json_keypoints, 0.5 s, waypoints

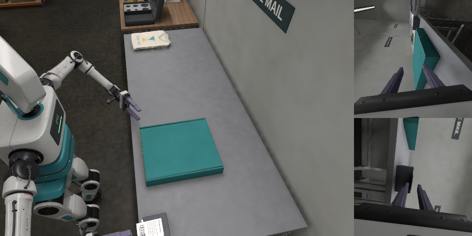R 379 -429 79, 100 2 0, 0 0 100, 30. L 489 241 120, 52 -85 -10, -20 0 -98, 67. Base. Camera 517 -763 1181, 14 65 -75, 98 -20 1
{"right": {"points": [258.9, -431.7, 78.3, 378.9, -429.4, 53.9, 378.8, -429.2, 103.6]}, "left": {"points": [427.0, 343.3, 132.7, 480.5, 241.2, 78.0, 497.5, 241.4, 162.9]}, "base": [0.0, 0.0, 0.000]}

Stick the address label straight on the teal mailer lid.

{"right": {"points": [284.9, -430.6, 76.0, 404.8, -428.9, 55.1, 404.9, -428.7, 96.7]}, "left": {"points": [427.4, 342.6, 132.9, 480.9, 240.5, 78.0, 497.8, 240.5, 163.1]}, "base": [-0.3, 0.0, 0.000]}
